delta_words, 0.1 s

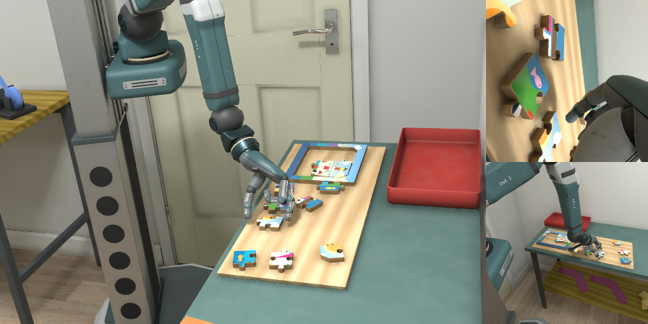R -14 662 1161, -18 77 -62, 96 -1 -29, 48, tips 15 3 125, 15 90 125, 7 43 74. Camera 699, -4 42 91, 99 10 0

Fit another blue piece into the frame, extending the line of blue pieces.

R right 1 down 10 close 6t500504500i500494500m500500499
